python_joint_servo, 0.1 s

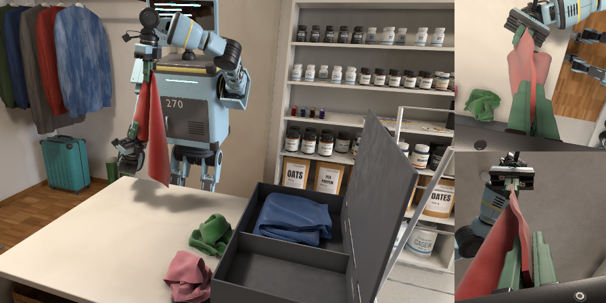R joints 39 -3 -30 65 -4 75 -132, 488 -6 1151, 8 34 94, 96 -27 1, 8. L joints 129 12 -86 68 -63 104 -28, 462 34 1327, 0 -12 -99, -100 0 0, 3. Torso joints 510. Base. Camera 1453 667 1467, -90 -28 -35, -31 95 4
right.servo_j([0.678, -0.058, -0.522, 1.129, -0.073, 1.301, -2.301])
right.gripper.move(0.008)
left.servo_j([2.257, 0.213, -1.502, 1.182, -1.092, 1.811, -0.489])
left.gripper.move(0.003)
torso.move(0.510)
base.move(0.000, 0.000, 0.000)

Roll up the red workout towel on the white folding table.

right.gripper.move(0.005)
left.servo_j([2.257, 0.213, -1.502, 1.182, -1.092, 1.811, -0.487])
left.gripper.move(0.001)
